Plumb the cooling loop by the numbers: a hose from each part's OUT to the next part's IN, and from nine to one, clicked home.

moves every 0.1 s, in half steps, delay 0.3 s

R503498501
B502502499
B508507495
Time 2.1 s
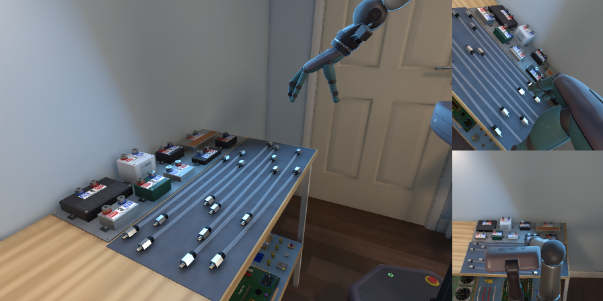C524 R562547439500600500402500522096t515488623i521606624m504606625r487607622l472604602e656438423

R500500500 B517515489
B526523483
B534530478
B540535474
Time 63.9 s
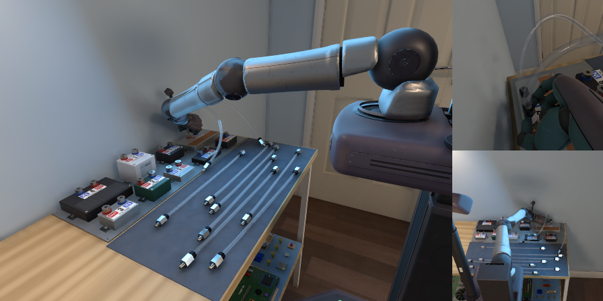C524 R457599528464573558586501552006t517533606i518562608m507545562r489543556l478542551e506529420

R504510499
R504514499
hold
R503504500
Rt501509494i503487493
Rt501512493i503485491
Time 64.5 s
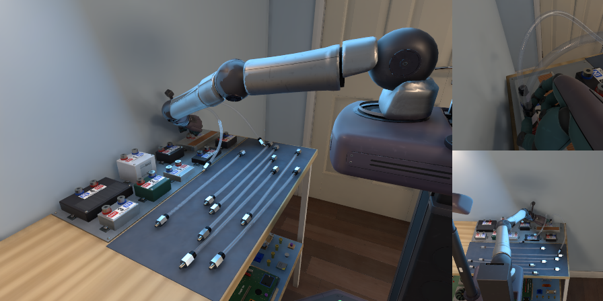C524 R457601528464573558586501552006t517533606i518562608m507545562r489543556l478542551e507530421

Rt501515491i504483489
Rt501517490i503481488
Rt502520488i505479486
Rt502522486i505477484
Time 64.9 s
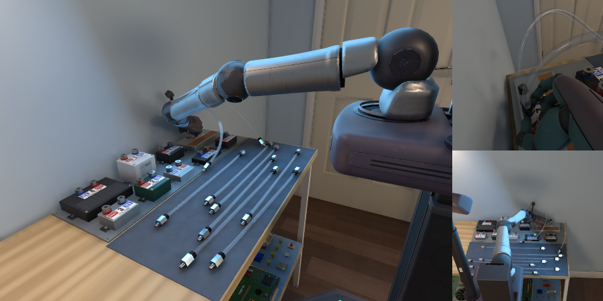C524 R457601528464573558586501552006t518533606i519561608m507545562r489543556l478542551e507530421

hold
R503506500
R503510500t502522485
R500516500
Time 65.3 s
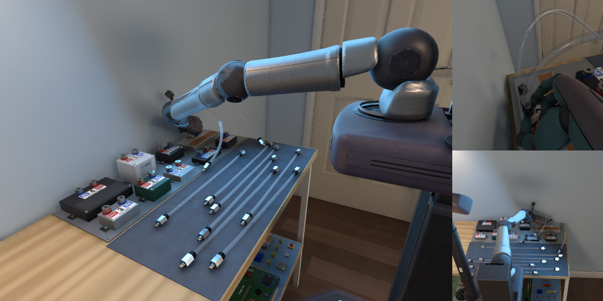C524 R457601528464573558586501552006t518533606i518561607m507545562r489543556l478542551e507530421

R500518500
R500518500
hold
hold
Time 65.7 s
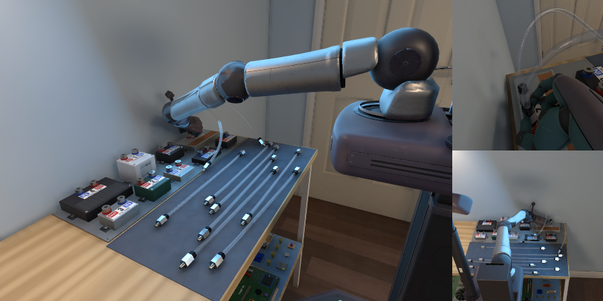C524 R457602528464573558586501552006t518533606i519561607m507545562r489543556l478542551e507531421

hold
R501516499
R500518497
hold
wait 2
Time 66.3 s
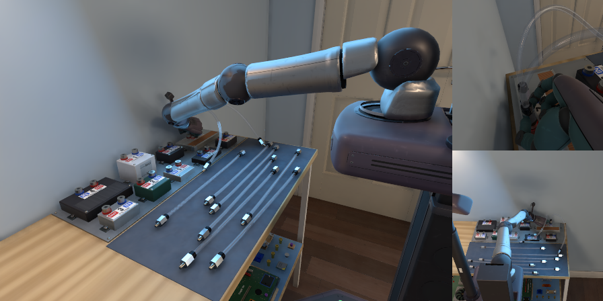C524 R457602528464573558586501552006t519533606i519562607m507545562r489543556l478542551e508533422

hold
R501508499t500517490i503481489
R503500497t500506497i501493497
Rt500499500i500501500
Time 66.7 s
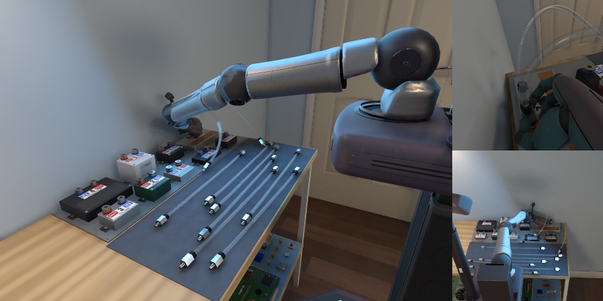C524 R457603528464573558586501552005t520533606i519562607m507545562r489543556l478542551e508533423

R503496497499500499500t500496500i500503500
R501482499493502496500t500494500i500505500
R503462500488502493500
R501448501485504490500t500498500i500502500
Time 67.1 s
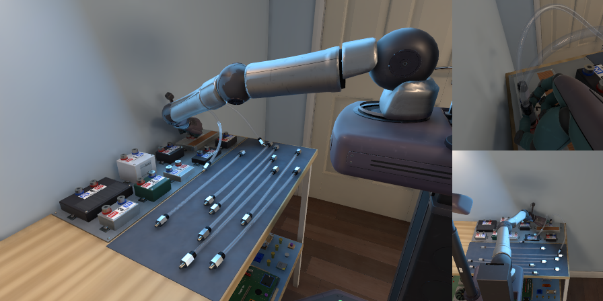C524 R457603528464573558586501552006t520533605i519562607m507545562r489543556l478542551e508532422

R503448503485504490500t499499500i499501500m500499505r500499502l500499501
R503462503488502493500t498500500m500498507r500498506l501498505
Rt498500501m500499508r500499504l500499504
Rm500499507r500499507l501499506
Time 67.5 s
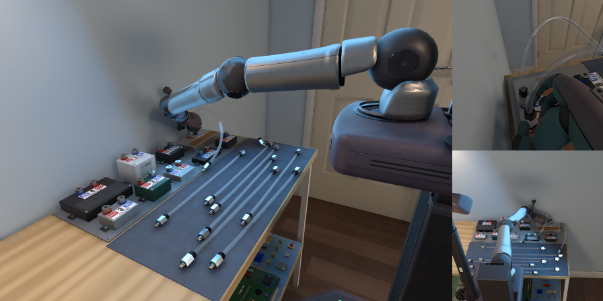C524 R457597527468578553586500550014t520527606i519567607m507545562r490543556l478542551e508529424

R503498497500500500500i499500501
Rt499500500m500500503r500499505l501499504
hold
R504498499
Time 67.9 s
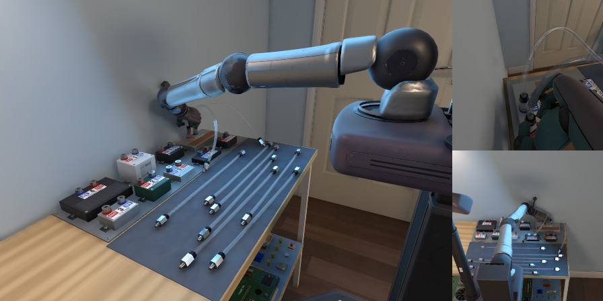C524 R457594528471581550587500550013t518527606i518567607m507543572r490541562l478540557e509526427

hold
Rt500502500i500497499
R504496499t501505500i501494499
R507496499501500499500
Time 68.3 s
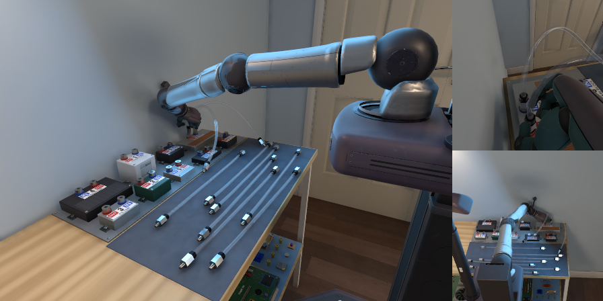C524 R457594528471581550587500550013t517527606i517567608m507543574r490540566l479539559e509526427

R507496499t500503500i501495500
R507496499i501495500
Rt499501500
Rt500502500i500495500
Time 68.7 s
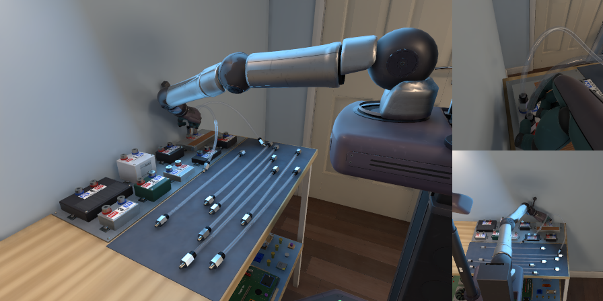C524 R457594528471581551587500550006t518532606i518562607m507543574r490540566l479539559e509526427

R501498499t500503500i500495500
R500500497t500504500i500495500
R500506497i501494500
R500512497t501501498i501497498
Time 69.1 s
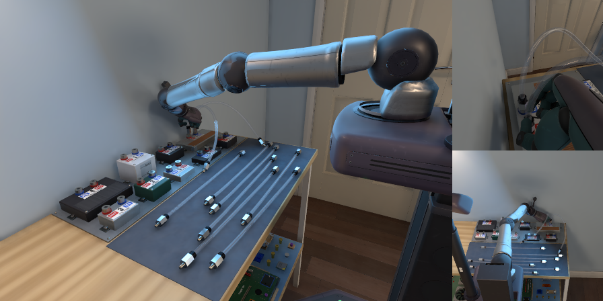C524 R458594528471581551587499550002t517533607i518558608m507543574r490540566l479539559e509526426

R501520499t502512493i503487492m500500498r500500498l500500499
R501524499t503522486i505479484m500500497r500500497l501500497
R501526499t504527483i506476482m500500497
R501528499t503525485m500500497r500500497l501501497
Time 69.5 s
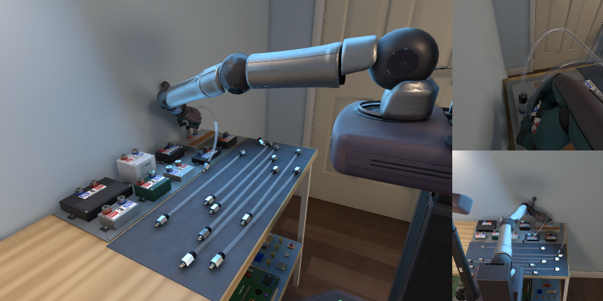C524 R457594527471581551587499550001t518533606i519556608m507543574r490540566l479539559e509527426

R503532500m500500497r500500497l501501497
R503536500499502501500i505477485m500500497
R501536499m500500497r500501497l500500498
R501532499m500500497l500500498
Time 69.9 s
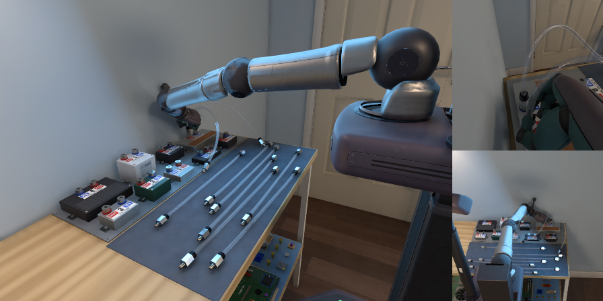C524 R457596528471581552587499550000t519536603i519555605m507544570r490540562l479540556e511530429

R502528496m500500497r500501497l500500498
Rt503523488m500500497l500501498
Ri505476487m500501498r500501498
Rm500501498
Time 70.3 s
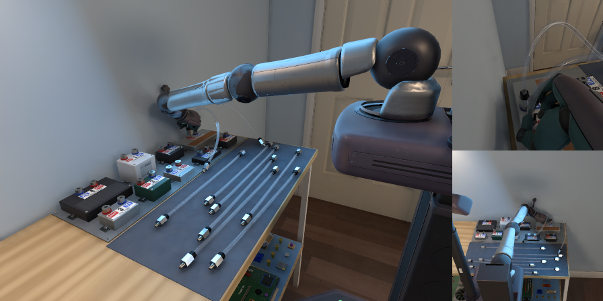C524 R457597528472581552587499549000t519537602i519556604m507544566r490541559l479540553e514534433

R503522494t502523488r500501499l500501499
R503514494r500501499
R503506494
R504498496i505476486r500501499
R504492496
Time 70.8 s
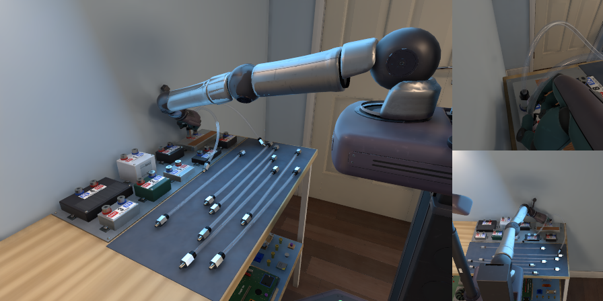C524 R457597528472581552587499549000t519537602i519556604m507545563r490542557l478541551e514534432

R504486496t503524486
R504486496t503524485i506476483
Rt503524484
Rt503522485i505477483
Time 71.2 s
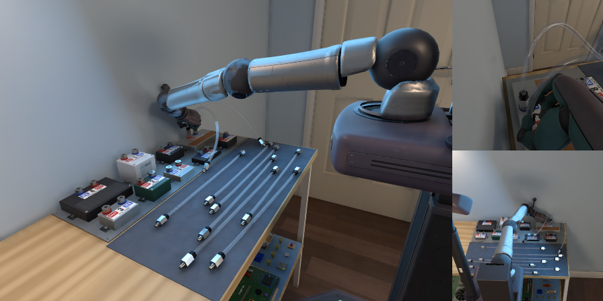C524 R457596528472581551587499549000t518536604i519556606m507545563r490543556l478542551e511530429

Rt502519489i504480487m500501498r499501499l500501499
Rt502515492i504484491r499501498
Rt501512494i502486493r500501499
Ri503486492m500500501
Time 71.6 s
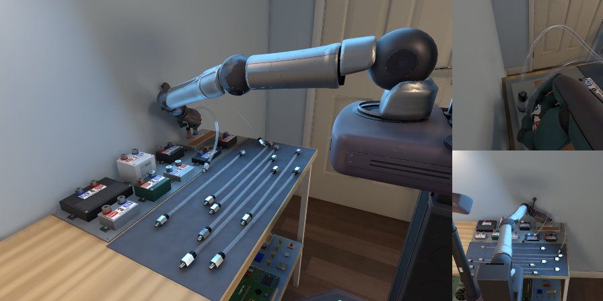C524 R457595527472581551587500549000t518536605i519556608m507545563r490543556l478542551e509527427

R501494499t501514492i503485491r500500501l501499501
R501492499t502517490i503483489
Rt502515491i503484490
R503490497t502517490i504483489
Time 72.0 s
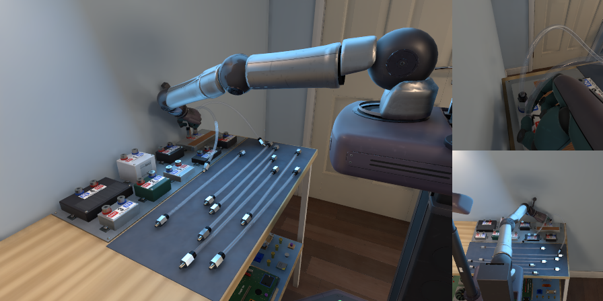C524 R457595527471581551587500549001t518535607i519556609m507546561r490544555l478543550e509527427

Rt502519488i504480487
Rt503522486i505478484
Rt504524483i506476481
Rt504527480i506474478
R504498499
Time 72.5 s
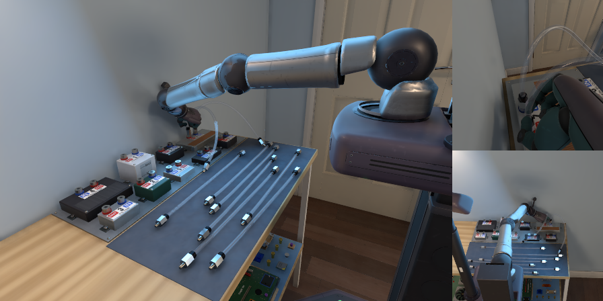C524 R457595527471581551587500549000t517535607i518556609m507546562r490544556l478542551e509527426

hold
hold
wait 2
Rt502519487i504482486m500499503r500499502l500499501
Rt501504496i501498495m500499506r500498506l501499503
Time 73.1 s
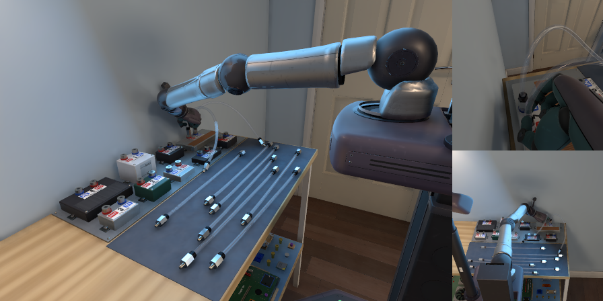C524 R457595528471581551587500549000t518536607i519556609m507546562r490544556l478542551e509527426

R503496497t500491500i499511498m500499510r500496507l501498507
Rt499488501i498513499m499500507r500498507l500499505
Rt500488502i498512500m499500506r500499505l500499503
Rt500495500i499505501r500500502l500500502
Rt500500499m500499502r500500502
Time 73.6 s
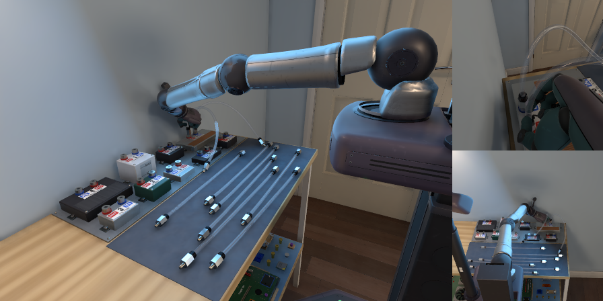C524 R457595527471581551587500549002t517534606i519559608m507544568r490541561l479540554e509527427

Ri500499500l500500502
hold
hold
Ri500499500
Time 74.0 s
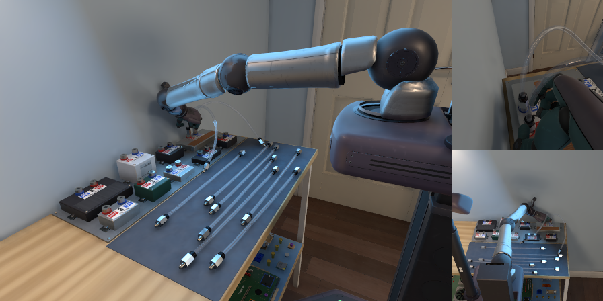C524 R457595527471581551587500549018t517524607i517570608m506544574r490540565l478540558e509527427

R504496496
R510486485
R515476467
R505478435
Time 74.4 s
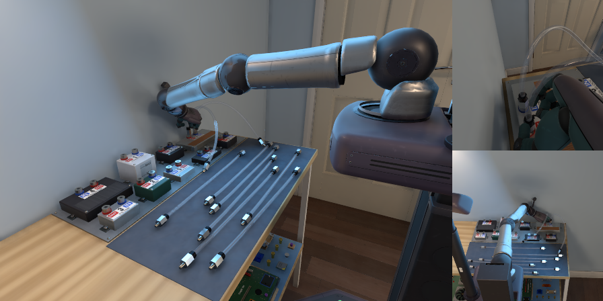C524 R457595527471581551587500549016t517525606i517569608m506543574r490540566l478539559e509527427

R489490409
R474512390496506498500
R474526387492514497500
R489522392483526497500
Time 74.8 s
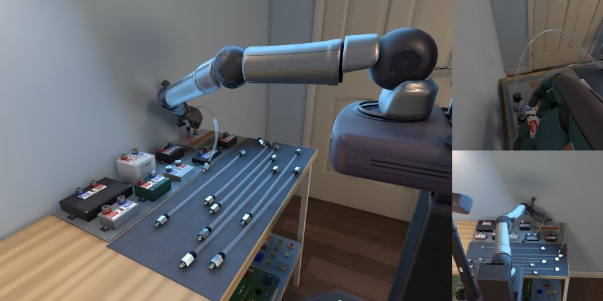C524 R458592523471581551587500549016t517525606i517569608m506543574r490540566l478539559e505520419

R505506403477534496500
R517490416472538499500
R525484424467538500500
R530480436465534503500
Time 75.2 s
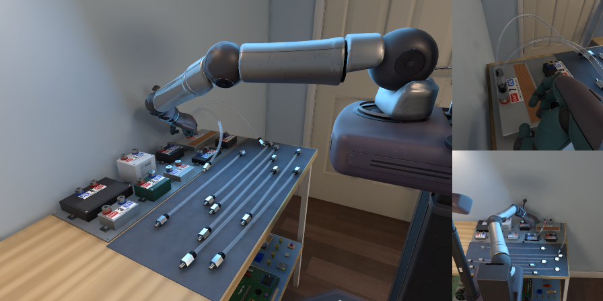C524 R454595504476583550590501543016t517525606i517569608m506543574r490540566l478539559e501519407

R532478443463532504500
R533478450460532507500
R531478454459530506500
R531480457457528507500
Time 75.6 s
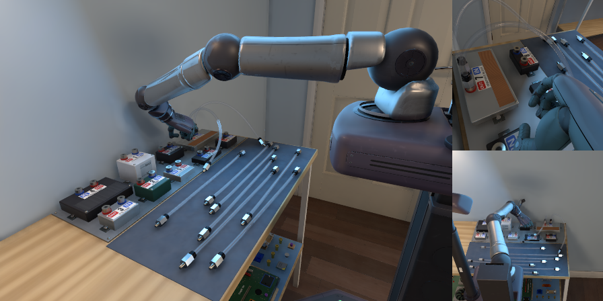C524 R458594490485591539597506522016t517525606i517569608m506543574r490540566l478539559e501514408

R531480460457526507500
R532482461456524508500
R532482461456522508500
R532482461456520508500
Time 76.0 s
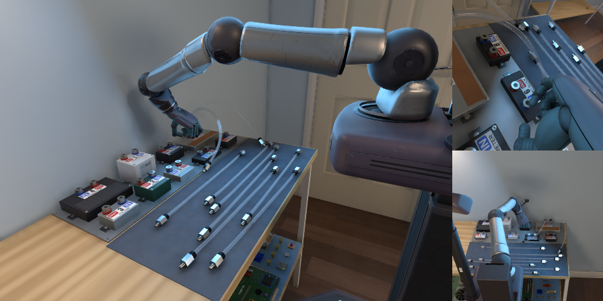C524 R463591481487597520599513502016t517525606i517569608m506543574r490540566l478539559e503506412

R532484461456520508500
R534484463456520508500
R534486463454518507500
R537492463454518507500
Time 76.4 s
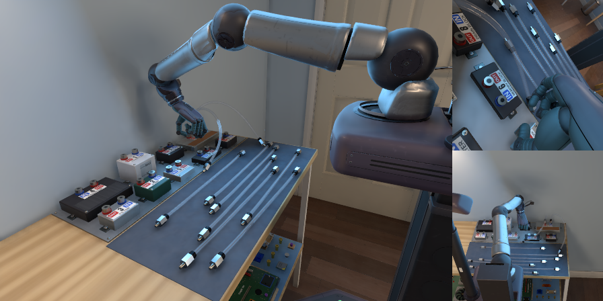C524 R468588473484599497598516485016t517525606i517569608m506543574r490540566l478539559e507499418

R535498464456516506500
R526500475469510505500
hold
hold
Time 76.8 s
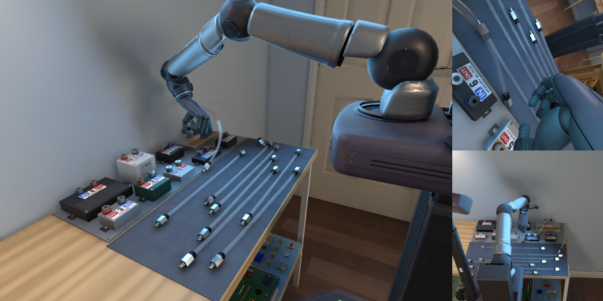C524 R473586466478594474594514470016t517525606i517569608m506543574r490540566l478539559e511495425

hold
hold
hold
hold
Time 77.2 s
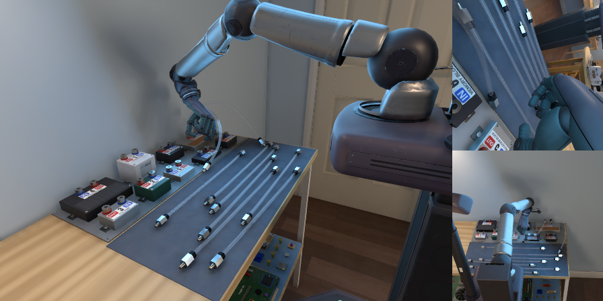C524 R476586462474589462593511464016t517525606i517569608m506543574r490540566l478539559e513495429

R501500499
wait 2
R513532491508496506500
R525566485517490509500
R530592483522484512500
R526598487522484512500
R517588492515490508500
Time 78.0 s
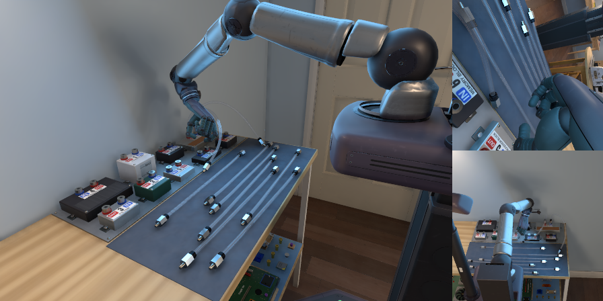C524 R476589461473589464593514466016t517525606i517569608m506543574r490540566l478539559e513495428

R510574496
R506556497
R503542500
R503526500
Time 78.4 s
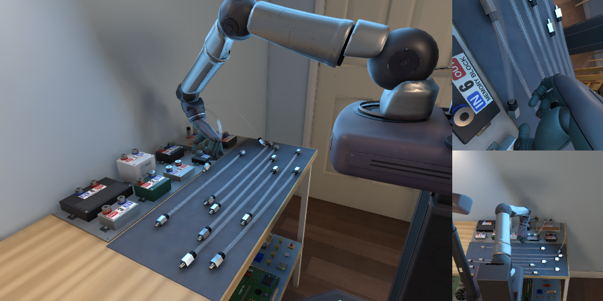C524 R480605460471591471594522475016t517525606i517569608m506543574r490540566l478539559e510494423

hold
hold
R501498499
hold
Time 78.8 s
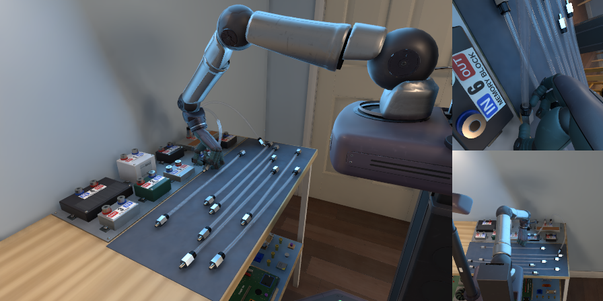C524 R480612459471591472594522475016t517525606i517569608m506543574r490540566l478539559e509500424

Rt501504500i501495500
R501500501499500501500
R500502503497500503500t500504500i500495500
Ri500495500
R501502501t500502500i501495500
Rt500502500i501494500
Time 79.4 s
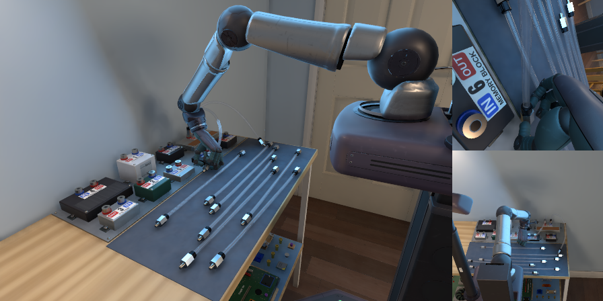C524 R480612459471591472594523475010t518529606i518565608m506543574r490540566l478539559e509500424

Ri500500499
Rt501508496i502491495m500500499r500500498l501500499
Rt502518490i504482488m500500497r500500497l501500498
Rt503525485i505476483l501500497
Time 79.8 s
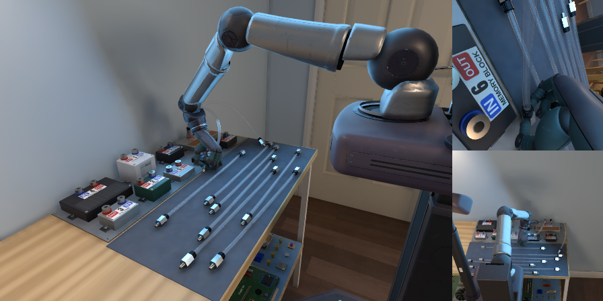C524 R480613460470591471594523475007t517530607i518560609m506543574r490540566l478539559e509501425

R503498500t503525484m500500497r500500497
R503490500t503527482i506475483m500500497r500500497l501500498
R503478500m500500497r500500497l500500498
R501462499m500500497r500500497l500500498
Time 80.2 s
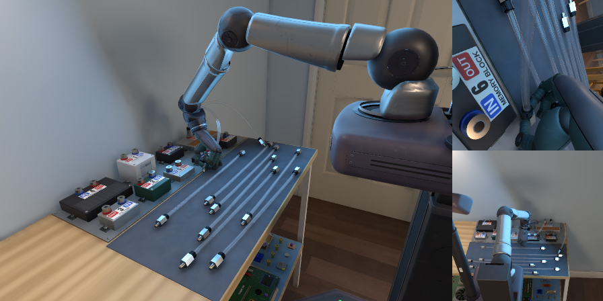C524 R480613460470591471594523475005t518531607i518560608m506543571r490540564l479539557e509501425

R501452499
R501462499i506475481m500500497r500501497l500501498
hold
Rm500500497r500501498l500501498
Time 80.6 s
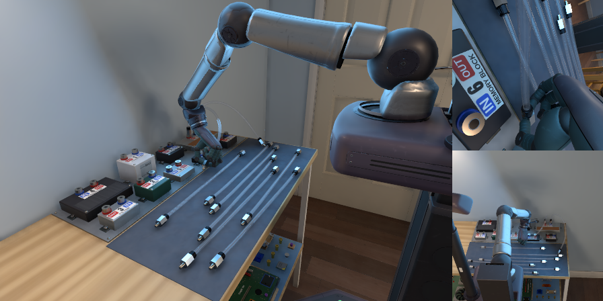C524 R480609460470591471594523475005t518532608i518560609m506543568r490540560l479540554e509499424

hold
Rm500501498r500501499l500501499
R503500500
R503512500
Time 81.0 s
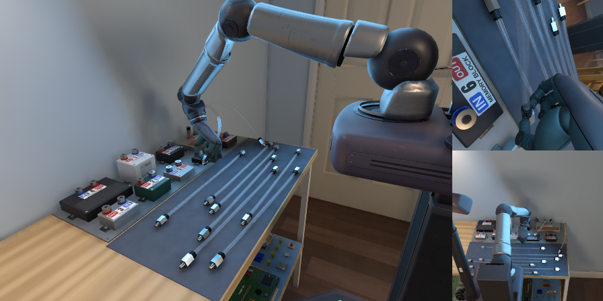C524 R480605460470591471594523475005t519532608i518560609m506543565r490541558l478541552e510495423

R503526503m500501499r499501499
R503538503499500501500
R503540503
R503528500499502501500
hold
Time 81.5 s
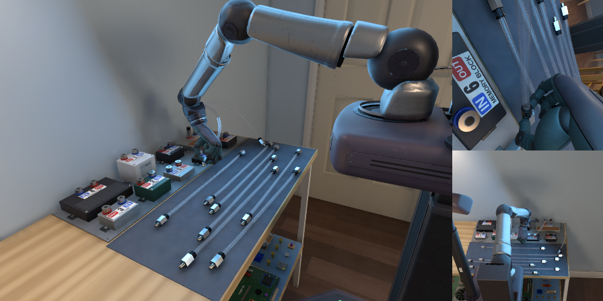C524 R480608460470591471594523475005t519532608i518560609m506545563r490542557l478542551e510497424

hold
R503500500
hold
Rt501521486i504480487r500501499
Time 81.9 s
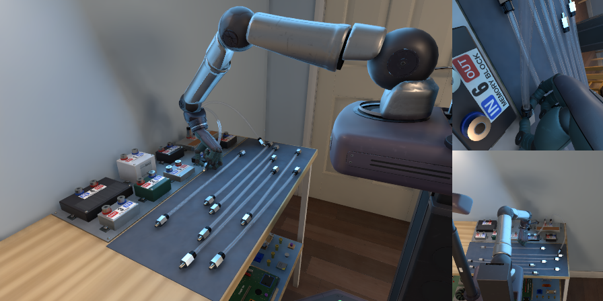C524 R480612460469590470594524474006t519532608i518560609m506545562r490542556l478542551e510501426

Rt500508496i501492496r500501500
Rt500499500i500501500r500499500
Rt500496500i499503500r500499500
Rt500494501i499505500
Rt498485500i498517499m500499505r500500503l501498502
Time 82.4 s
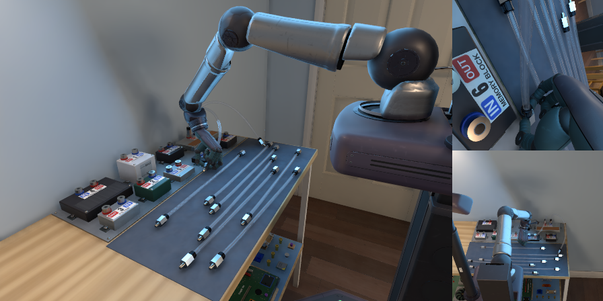C524 R480612460469590470594524474006t518532608i518560609m506545562r490543556l478542551e510501426

Ri499515498m500498507r500499504l500499503
Rt498492498i499509499m500498508r500499508l500498506
Rt499499499m500500506
Rm500501505l500500503
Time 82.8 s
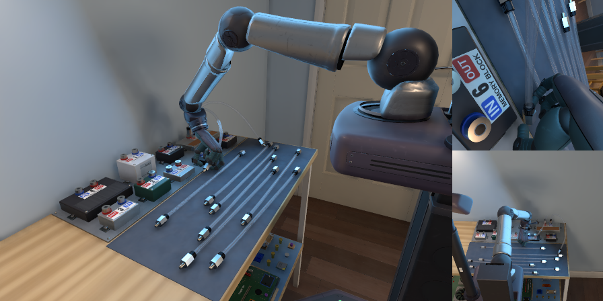C524 R480613460469590470594523474022t517521608i517572608m506544565r490541558l478540552e510501426

Rr500500502l501500502
Rm500500502
Rr500500501
Rl500500501
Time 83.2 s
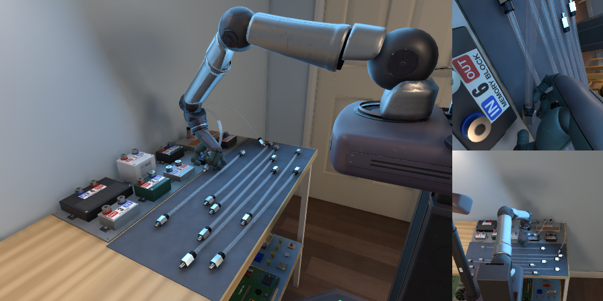C524 R480613460469590470594523474028t516517607i516577608m506544573r490540565l478539558e510501426

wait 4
R503496500
R500484500e497496491
R500466500
R496442501499500499500
R493422504497502497500
R488406508490506493500
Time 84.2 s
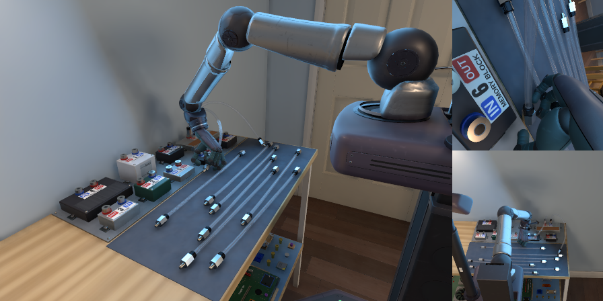C524 R480612460469590470594523474028t516517607i516576608m506544574r490540566l478539559e510501425

R483400511483510488500
R483408514482512487500
R484426512483510488500
R490454507
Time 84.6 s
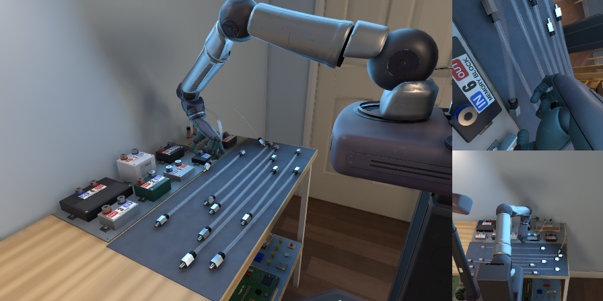C524 R479600461470590469594521472028t516517607i516576608m506544574r490540566l478539559e510495424

R497478503494504497500
hold
hold
hold
